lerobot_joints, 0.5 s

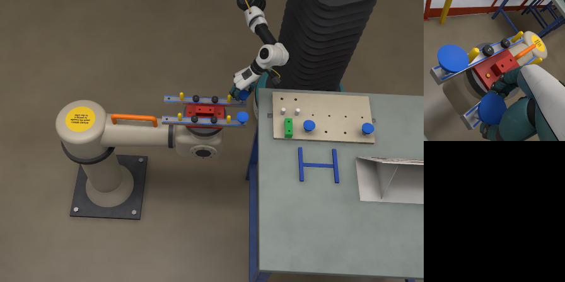R joints -3 49 98 12 -93 89, 361 -573 948, -1 1 -100, 9 -100 -1, 36, tips 14 21 124, 24 72 125, 7 72 125, -10 43 56, -22 42 51. Torso joints 441. Base. Camera 1327 -1050 2524, -44 16 -88, 30 95 2
{"j1.pos": -2.6, "j2.pos": 48.7, "j3.pos": 98.5, "j4.pos": 12.2, "j5.pos": -93.4, "j6.pos": 89.1, "grip.pos": 38, "thumb_x.pos": 14.2, "thumb_y.pos": 20.6, "thumb_z.pos": 124.1, "index_x.pos": 24.0, "index_y.pos": 71.5, "index_z.pos": 125.5, "middle_x.pos": 6.7, "middle_y.pos": 72.1, "middle_z.pos": 125.1, "ring_x.pos": -9.9, "ring_y.pos": 42.7, "ring_z.pos": 56.1, "little_x.pos": -21.8, "little_y.pos": 41.5, "little_z.pos": 50.6, "t1.pos": 440.8, "forward.pos": 0.0, "left.pos": 0.0, "turn_left.pos": 0.0}

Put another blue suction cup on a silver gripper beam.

{"j1.pos": -2.2, "j2.pos": 47.5, "j3.pos": 97.5, "j4.pos": 11.0, "j5.pos": -92.7, "j6.pos": 88.6, "grip.pos": 23, "thumb_x.pos": 16.1, "thumb_y.pos": 47.7, "thumb_z.pos": 116.1, "index_x.pos": 22.0, "index_y.pos": 57.0, "index_z.pos": 122.1, "middle_x.pos": 6.3, "middle_y.pos": 57.9, "middle_z.pos": 120.1, "ring_x.pos": -10.2, "ring_y.pos": 42.1, "ring_z.pos": 56.1, "little_x.pos": -21.4, "little_y.pos": 41.6, "little_z.pos": 50.4, "t1.pos": 440.8, "forward.pos": 0.0, "left.pos": 0.2, "turn_left.pos": 0.0}
